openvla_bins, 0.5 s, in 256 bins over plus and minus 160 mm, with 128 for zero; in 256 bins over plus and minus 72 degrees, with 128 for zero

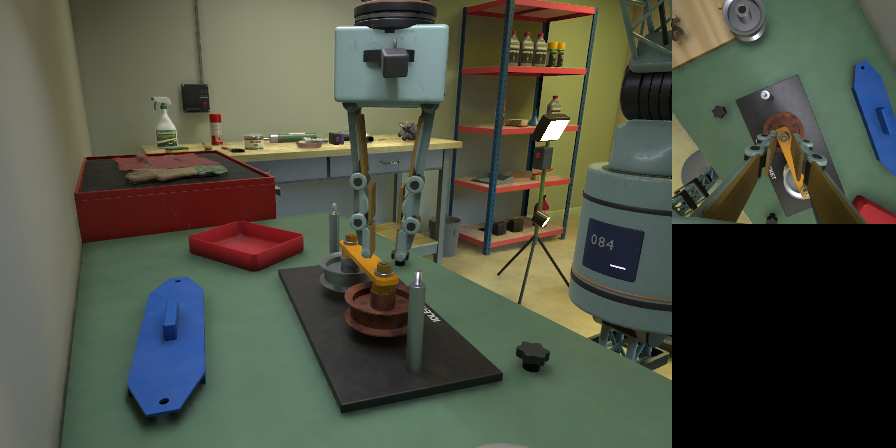R 62 17 559, -1 96 28, -97 -8 22, 28. Camera 314, 0 -96 -28

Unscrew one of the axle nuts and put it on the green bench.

129 136 130 128 128 128 41
